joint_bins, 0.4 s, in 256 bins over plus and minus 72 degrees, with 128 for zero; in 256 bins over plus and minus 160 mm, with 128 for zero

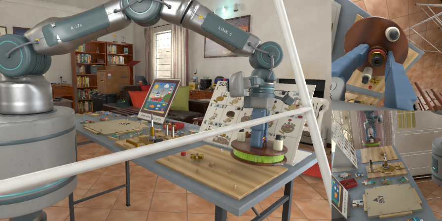R joints 41 63 55 -5 64 -149, 559 -492 905, -9 -3 -100, -94 -34 9, 44. Torso joints 226. Base. Camera -56 -884 1111, 58 80 -16, 81 -59 1

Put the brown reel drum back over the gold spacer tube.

120 107 163 128 115 137 96 128 128 128 128
